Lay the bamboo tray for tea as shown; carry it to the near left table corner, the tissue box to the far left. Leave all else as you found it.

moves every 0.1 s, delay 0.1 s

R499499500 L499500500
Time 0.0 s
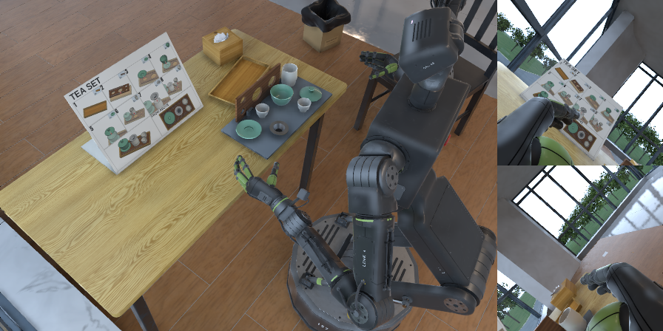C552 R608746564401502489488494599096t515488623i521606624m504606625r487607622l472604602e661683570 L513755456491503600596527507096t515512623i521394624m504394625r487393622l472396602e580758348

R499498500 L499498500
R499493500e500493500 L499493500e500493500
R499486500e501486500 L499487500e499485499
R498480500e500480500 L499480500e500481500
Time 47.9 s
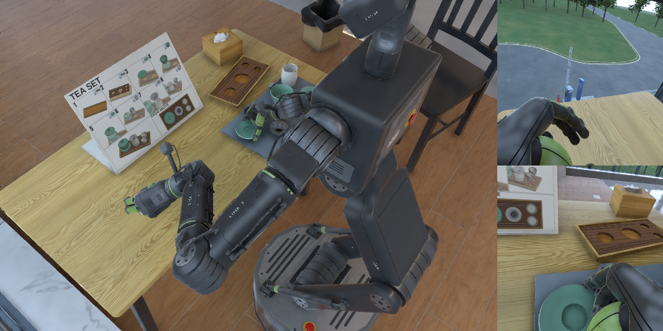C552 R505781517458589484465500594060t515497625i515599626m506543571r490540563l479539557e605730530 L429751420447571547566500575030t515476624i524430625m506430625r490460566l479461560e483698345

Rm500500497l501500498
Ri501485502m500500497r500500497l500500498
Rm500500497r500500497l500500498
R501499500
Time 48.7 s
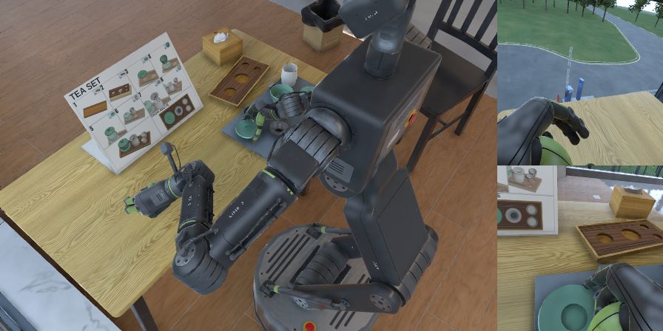C552 R505780517458589484465500594059t515497625i515598626m506544564r490541557l479541552e605730530 L429751420447571547566500575030t515476624i524430625m506430625r490460566l479461560e483698345

R499484505
R497480514500501500500
R493479524500502500500r500502499l500501499
R490482535500503500500e493486516
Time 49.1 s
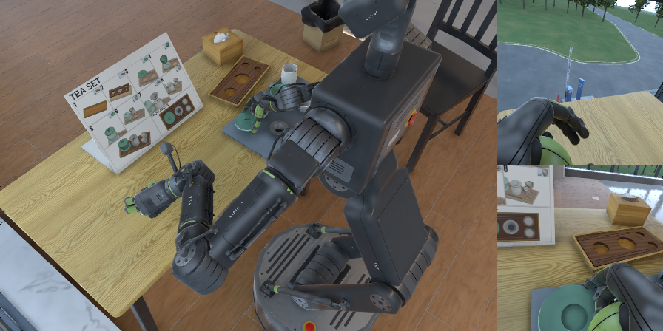C552 R504773522457589484466500594060t515497625i515598626m506545563r490542557l478541551e605728532 L429751420447571547566500575030t515476624i524430625m506430625r490460566l479461560e483698345

R488487543500503500500
R486490548500503500500
R485495550500503500500
R485500550500504500500
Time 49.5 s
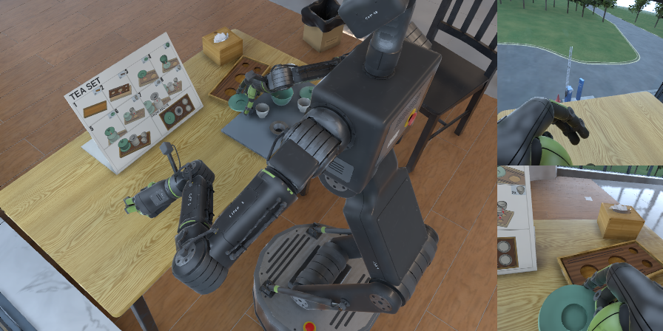C552 R497768541457589486470501596060t515497625i515598626m506545563r490543556l478542551e601722538 L429751420447571547566500575030t515476624i524430625m506430625r490460566l479461560e483698345

R486504549500504500500e485491508
R487508546501503500500e483492506
R488510541501503500500e482495502
R491512530e484498499
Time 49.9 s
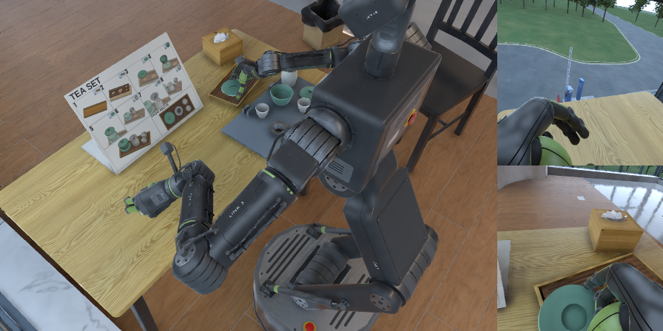C552 R490771562457589488475501597060t515497625i515598626m506545563r490543556l478542551e594718541 L429751420447571547566500575030t515476624i524430625m506430625r490460566l479461560e483698345

R495512520500502501500
R498509509
R500505502
R501501499501500500500
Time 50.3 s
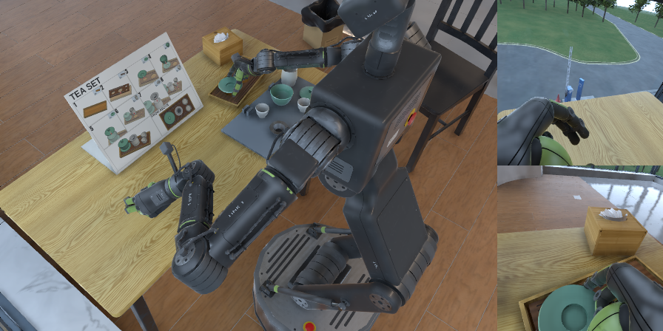C552 R487776569456589489478501597060t515497625i515598626m506545563r490543556l478542551e589718540 L429751420447571547566500575030t515476624i524430625m506430625r490460566l479461560e483698345

hold
hold
R501502501
R500504501
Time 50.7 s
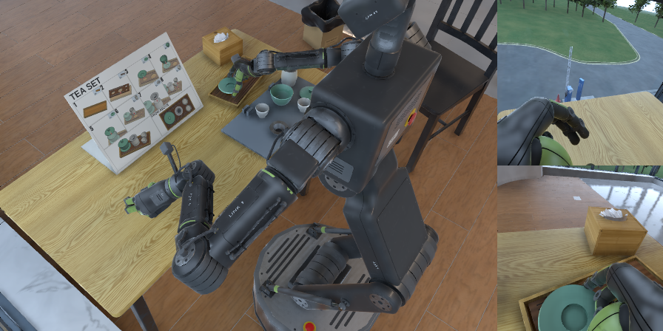C552 R487776569456589490478500597060t515497625i515598626m506545563r490543556l478542551e589719540 L429751420447571547566500575030t515476624i524430625m506430625r490460566l479461560e483698345

R500506501
R500507502
R501507502
R501506500
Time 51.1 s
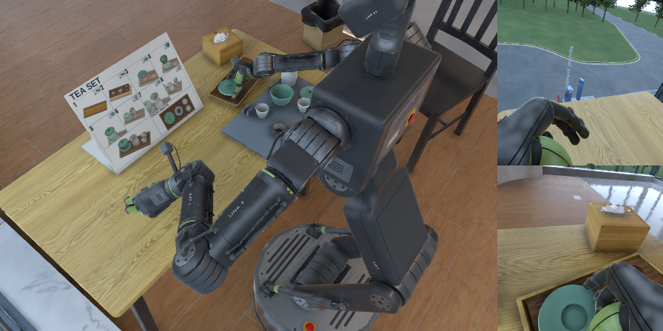C552 R487780570456589490478500597060t515497625i515598626m506545563r490543556l478542551e588719539 L429751420447571547566500575030t515476624i524430625m506430625r490460566l479461560e483698345

R501504500
R501502500t499516501
R501500500
hold
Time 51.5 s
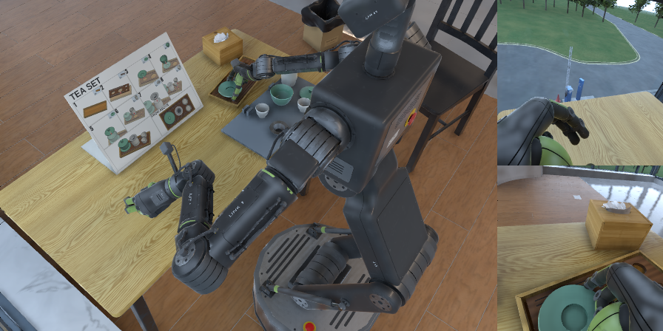C552 R487781570456589490478500597060t515497624i515598626m506545563r490543556l478542551e587720538 L429751420447571547566500575030t515476624i524430625m506430625r490460566l479461560e483698345

hold
Rt500508501i501492502
Rt501500500i500499500
Rt500498500i500502500
Rt500496500i500503499
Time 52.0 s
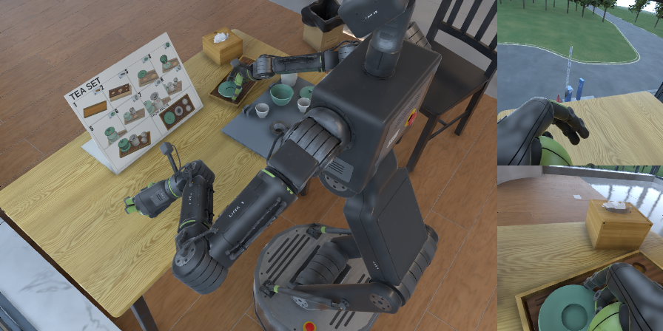C552 R487781570456589489478501597061t515496624i515599626m506545563r490543556l478542551e587720538 L429751420447571547566500575030t515476624i524430625m506430625r490460566l479461560e483698345

Rt500494499i500505498m500499503r500499502l500499501
Rt500494499i501505499m500499506r500500504l501497503
Rt500497499i500502499r500499505l501498506
Rt500499500m500500506r500497505l501499504
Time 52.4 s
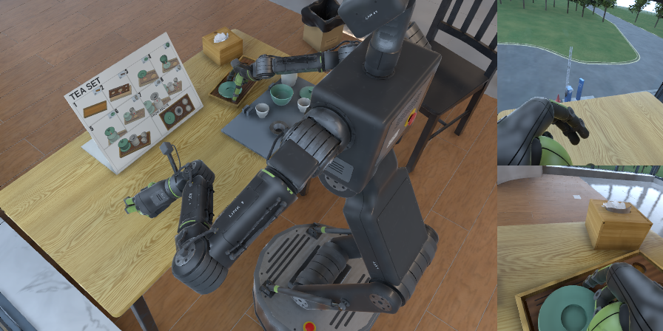C552 R487782570456589490478500597069t515490624i515603624m506544566r490543558l478541552e587720538 L429751420447571547566500575030t515476624i524430625m506430625r490460566l479461560e483698345

Rm500500506r500497504l500500502
Rr500498503l500500502
Ri500501500r500500502
Rm500500501r500500502
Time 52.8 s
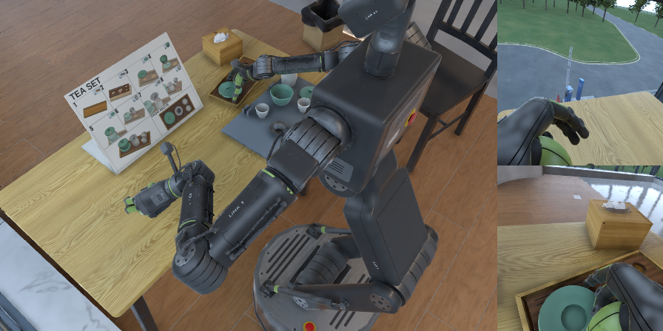C552 R487782570456589490478500597070t515489623i515603624m506543573r490540563l478540556e587720538 L429751420447571547566500575030t515476624i524430625m506430625r490460566l479461560e483698345

Rr500500502l500500502
Rr500500502
hold
hold
Rl501499501
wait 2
R502496500
R503493500
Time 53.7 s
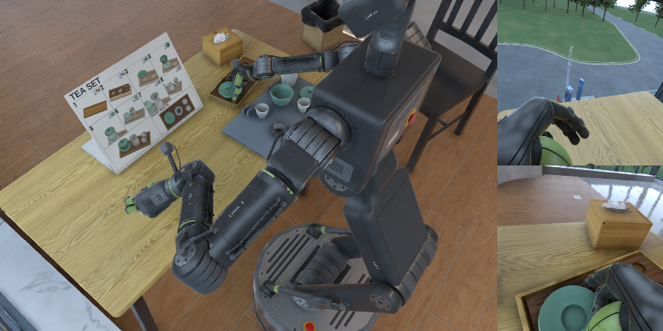C552 R487781570456589490478500597070t515489623i515604624m506543574r490540566l479539560e587720538 L429751420447571547566500575030t515476624i524430625m506430625r490460566l479461560e483698345

R504485500
R507478500
R515474499500498500500e519488513
R524475496500496499500
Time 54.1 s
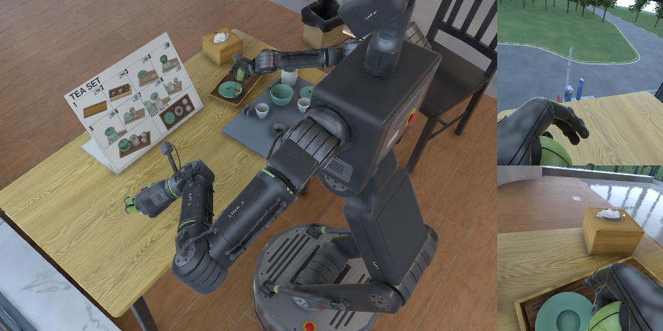C552 R489774570456589490477500597070t515489623i515604624m506543574r490540566l479539560e590719540 L429751420447571547566500575030t515476624i524430625m506430625r490460566l479461560e483698345

R534479492500494499500
R542485488499492500500
R548490486499490500500
R550492485500489499500
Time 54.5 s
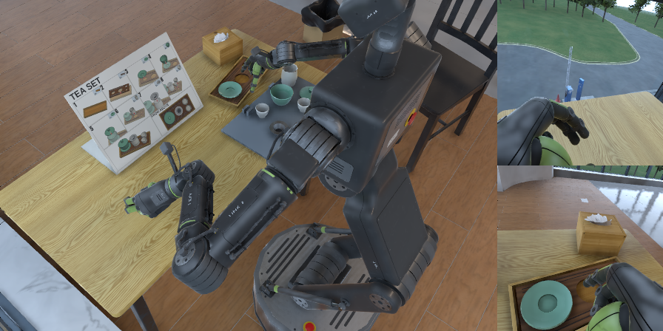C552 R505766567458590486468500595070t515489623i515604624m506543574r490540566l479539560e607713546 L429751420447571547566500575030t515476624i524430625m506430625r490460566l479461560e483698345

R551493485500489499500e549470506
R550494485500490499500e546465504
R546495486499490499500
R539494488499491499500
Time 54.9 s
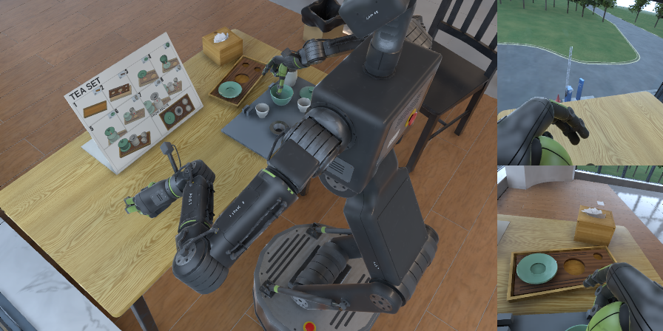C552 R527763560462590481454500589070t515489623i515604624m506543574r490540566l479539560e628700549 L430751420447571547566500575030t515476624i524430625m506430625r490460566l479461560e483698345

R528496491500494499500
R516497494500497500500
R507499498
R503499500
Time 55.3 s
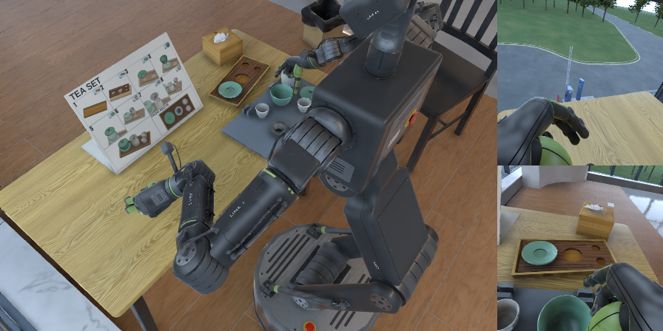C552 R537762557464591478447500585070t515489623i515604624m506543574r490540566l479539560e638690549 L430751420447571547566500575030t515476624i524430625m506430625r490460566l479461560e483698345

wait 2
R500499499
hold
R500501499
R499504500
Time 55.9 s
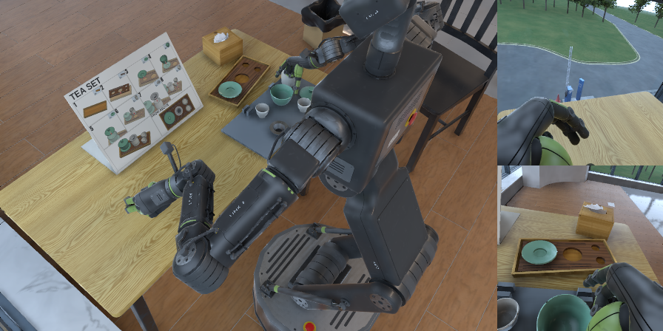C552 R537762557464591477447500585070t515489623i515604624m506543574r490540566l479539560e638690548 L430751420447571547566500575030t515476624i524430625m506430625r490460566l479461560e483698345

R498509500500499500500
R497514500
R497515500
R497513499
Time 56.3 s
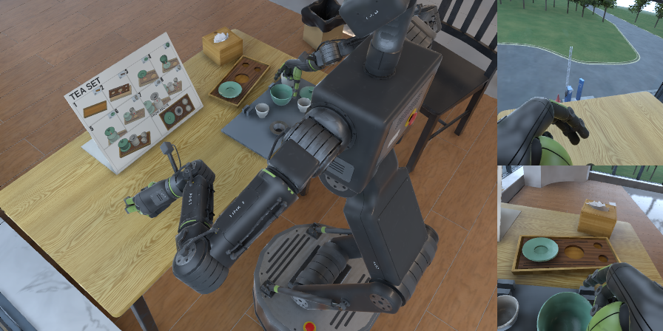C552 R536766557465591477446500584070t515489623i515604624m506543574r490540566l479539560e637693548 L430751420447571547566500575030t515476624i524430625m506430625r490460566l479461560e483698345

R498509498
R500506499
R500503499
hold
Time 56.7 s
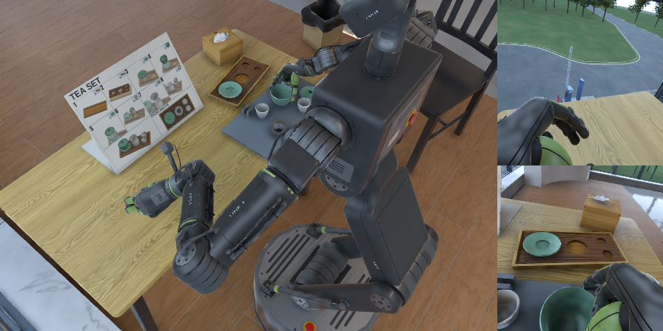C552 R535771557465591477446500584070t515489623i515604624m506543574r490540566l479539560e635697547 L430751420447571547566500575030t515476624i524430625m506430625r490460566l479461560e483698345

hold
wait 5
Rt500504501i500490502
hold
Rt500507501
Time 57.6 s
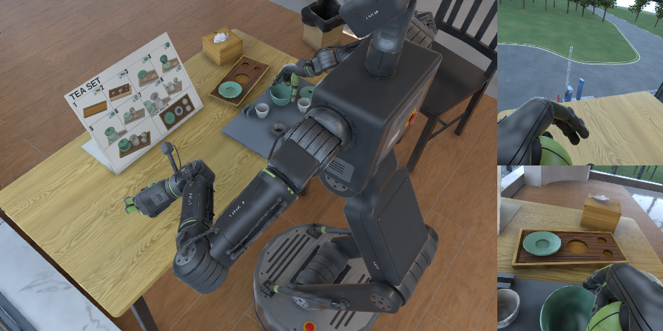C552 R535771557465591477446500584066t515491624i515599625m506543574r490540566l479539560e635697547 L430751420447571547566500575030t515476624i524430625m506430625r490460566l479461560e483698345

Rt500506500i500496500
R500499499i500496500
Rt500504500i500499500
Rt500503501i500499501
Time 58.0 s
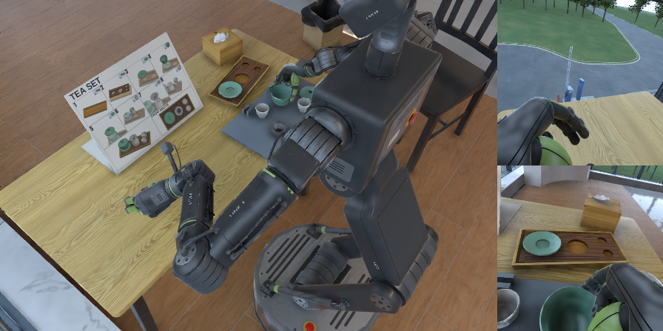C552 R535771557465591477446500584057t515497624i515593626m506543574r490540566l479539560e635697547 L430751420447571547566500575030t515476624i524430625m506430625r490460566l479461560e483698345

Rt500507502i500494501m500500498r500501498l500501498
Rt500511501i501488501m500500497r500500497l501500497
Rt500511501m500500497
Rm500500497r500500497l501500497
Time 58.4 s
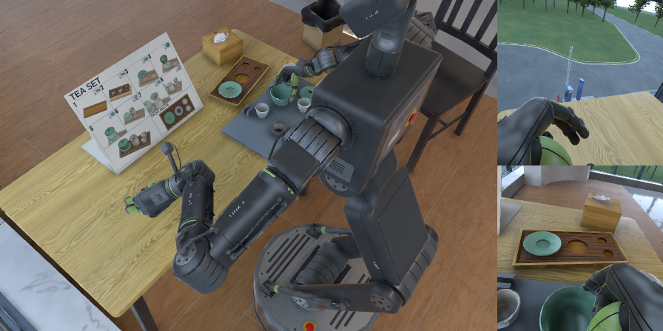C552 R535771557465591477446500584055t515498625i515592626m506543572r490540564l479539558e635697547 L430751420447571547566500575030t515476624i524430625m506430625r490460566l479461560e483698345

Rm500500497r500500497
Rt501511501m500500497r500500497l500500498
Ri500490501m500500497r500500497l500500498
hold
R501497500m500500497r500501497l500501498
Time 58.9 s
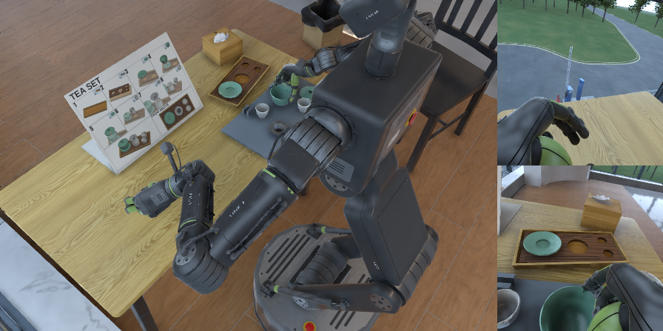C552 R535771557465591477446500584055t515499625i515592626m506543567r490540560l479539554e635697547 L430751420447571547566500575030t515476624i524430625m506430625r490460566l479461560e483698345

R501495500
R499490500t501510501m500500497l500501498
R496484500500502500500m500501498r499501498
R490480503500505500500
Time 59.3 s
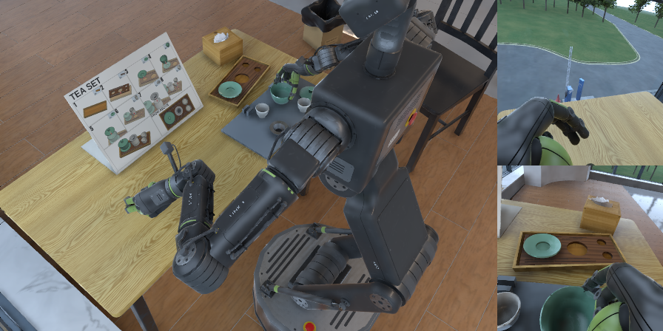C552 R535769557465591477446500584055t515499625i515593626m506543564r490541558l479540552e635696547 L430751420447571547566500575030t515476624i524430625m506430625r490460566l479461560e483698345

R481481506500508500500
R472485507500511500500m500501499r500502499l500501499
R464491509501515500500e465527501
R459494511501517500500e456529500
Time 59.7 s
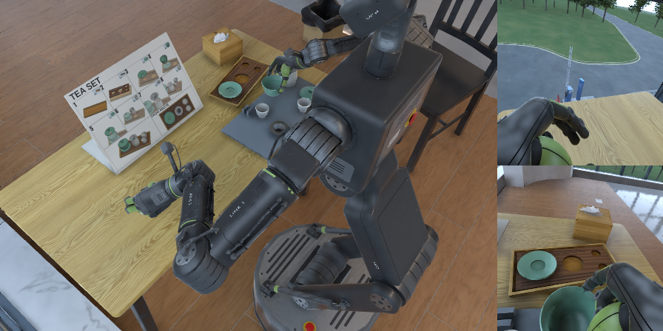C552 R525762560462591482459501591055t515499625i515593626m506545563r490542556l478541551e630700548 L430751420447571547566500575030t515476624i524430625m506430625r490460566l479461560e483698345

R458495511500518500500
R458495511500518500500
R458495510501517500500
R459496510501517500500
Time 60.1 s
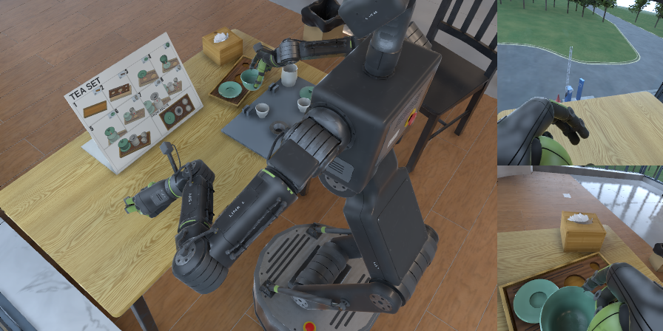C552 R506760565458591493485501599055t515499625i515593626m506545562r490543556l478542551e609712546 L429751420447571547566500575030t515476624i524430625m506430625r490460566l479461560e483698345

R461497510501517500500 L501499499
R467499508501514500500e453504489
R476503506501510500500e464500491
R486505504501507500500
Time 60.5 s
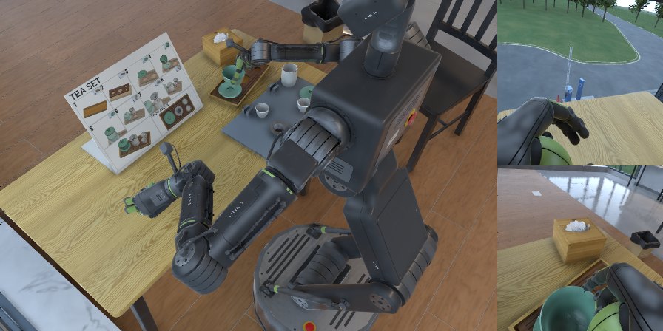C552 R489760569458591503508500600055t516499625i515593626m506545562r490543556l478542551e587717541 L429751420447571547566500575030t515476624i524430625m506430625r490460566l479461560e483698345

R495505502
R500503501
hold
hold
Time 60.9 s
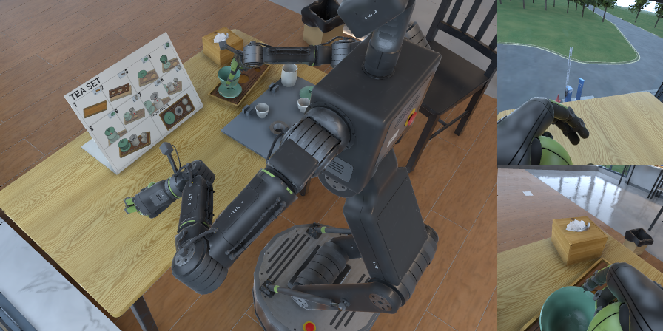C552 R487763569459591505512500599055t516499625i515593626m506545562r490543556l478542551e581717539 L429751420447571547566500575030t515476624i524430625m506430625r490460566l479461560e483698345

R501499500
hold
R501500500500500501500
R502502500
R502506501499500501500
R502510501499500502500
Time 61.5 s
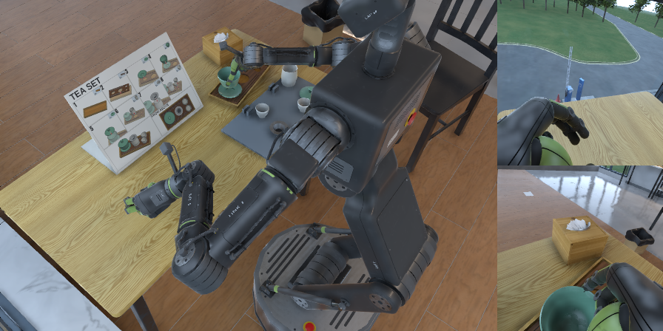C552 R487763569458591505512500599055t516499625i515593626m506545562r490543556l478542551e581718538 L429751420447571547566500575030t515476624i524430625m506430625r490460566l479461560e483698345

R502511500
R502509500
R502507500500500501500
R502507500
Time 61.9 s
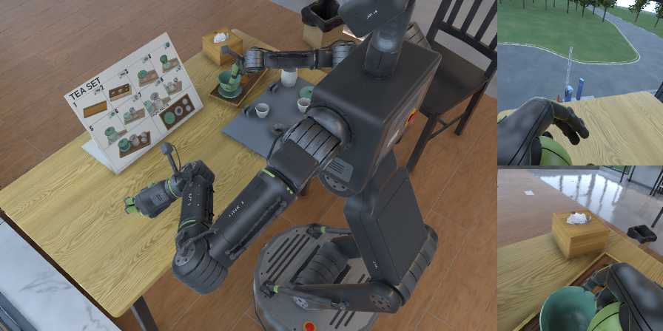C552 R487768570456590504512501599055t516499625i515593626m506545562r490543556l478542551e582719537 L429751420447571547566500575030t515476624i524430625m506430625r490460566l479461560e483698345

R502505500
R501503500
hold
hold
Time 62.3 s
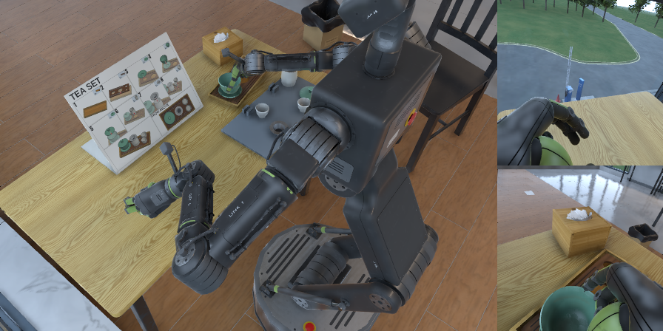C552 R487771570456590504512501599055t516499625i515593626m506545562r490543556l478542551e582720536 L429751420447571547566500575030t515476624i524430625m506430625r490460566l479461560e483698345

Rt500508501i500492501
Rt500503500i500497500
Rt500499500i500501500
Rt500497500i500503500
Rt500496500i500504500
hold
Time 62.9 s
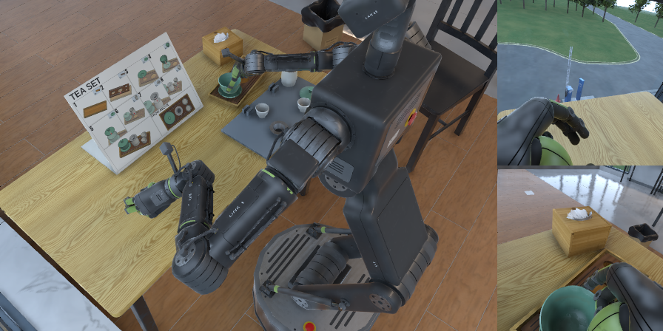C552 R487771570456590504512501599059t516497625i515595626m506545562r490543556l478542551e582720536 L429751420447571547566500575030t515476624i524430625m506430625r490460566l479461560e483698345

R501499500i500502500m500499503r500499502l500499501
Rt499499500i500502500m500499506r500497503l501497503
Ri500502500m500500507r500498506l501498505
Ri500502500m500500506r500499504
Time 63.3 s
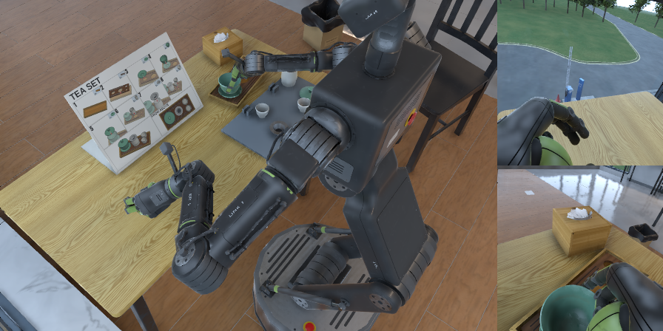C552 R487771570456590504512501599064t516493625i515599626m506544567r490541558l478539553e582720536 L429751420447571547566500575030t515476624i524430625m506430625r490460566l479461560e483698345

Rm500500505r500500503
Rm500499504r500500502l500501503
Rm500499503r500500502
R501498500r500500502l500500503
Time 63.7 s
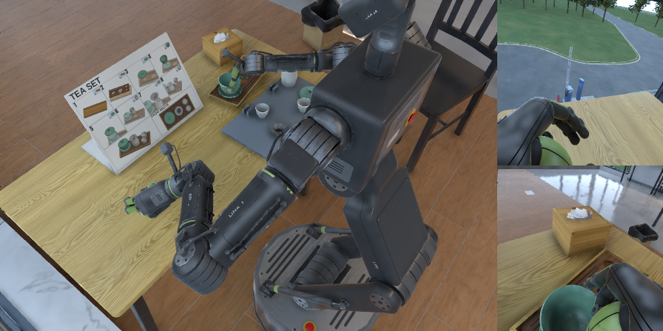C552 R487771570456590504512501599064t515493625i515600626m506544573r490540563l479540557e582720536 L429751420447571547566500575030t515476624i524430625m506430625r490460566l479461560e483698345

R501496500m500500501r500500502
R502492500r500500502
R505485500r500500502
R508479500
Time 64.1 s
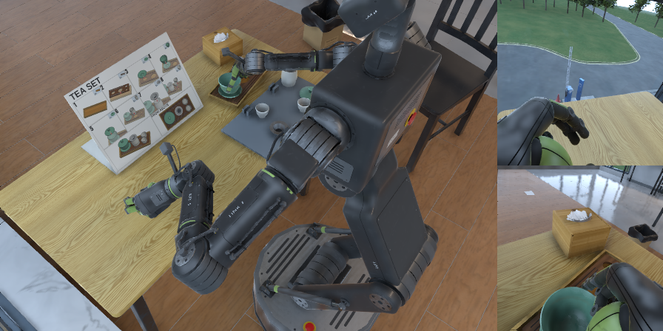C552 R487769569456590504512501599064t515493625i515599626m506543574r490540565l478539559e582720536 L429751420447571547566500575030t515476624i524430625m506430625r490460566l479461560e483698345

R515477499499500501500e516493512
R521478499499499502500
R516487500
R506496500
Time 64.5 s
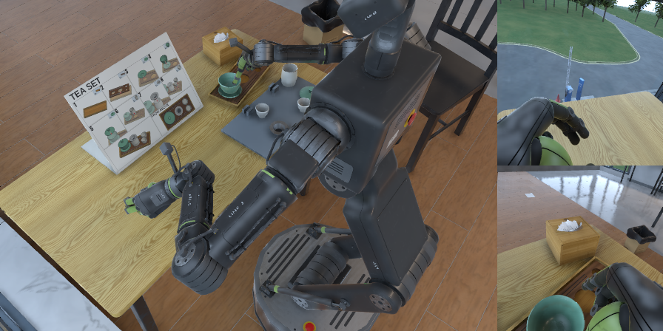C552 R494760569454589504511502599064t515493625i515599626m506543574r490540566l479539559e589718541 L429751420447571547566500575030t515476624i524430625m506430625r490460566l479461560e483698345

hold
R500499500
hold
Re499508492
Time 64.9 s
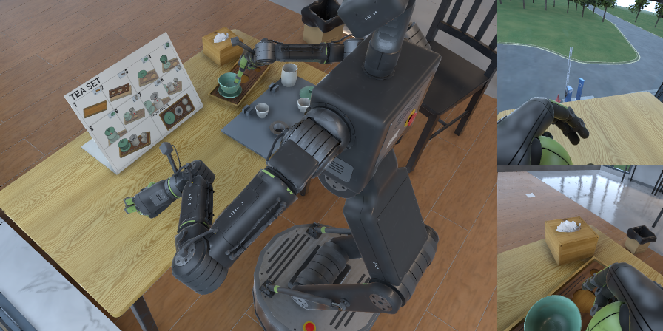C552 R494759569454589503511502599064t515493625i515599626m506543574r490540566l479539559e590717542 L429751420447571547566500575030t515476624i524430625m506430625r490460566l479461560e483698345

Re499516485
Re497519481
R501499500e496518481
R500498500e495517480
